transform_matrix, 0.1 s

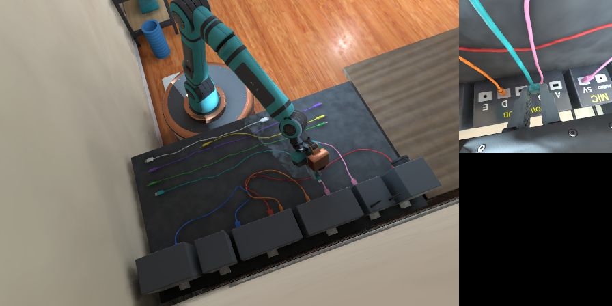R 657 551 71, 64 41 -65, -54 84 0, 15. Camera 1003 342 1133, -38 -11 -92, -3 99 -11
matrix: -0.546 -0.541 0.639 0.657 -0.351 0.841 0.412 0.551 -0.760 0.000 -0.649 0.071; gripper: 0.015

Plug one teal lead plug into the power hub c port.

matrix: -0.592 -0.395 0.703 0.696 -0.254 0.919 0.303 0.548 -0.765 0.001 -0.644 0.059; gripper: 0.000
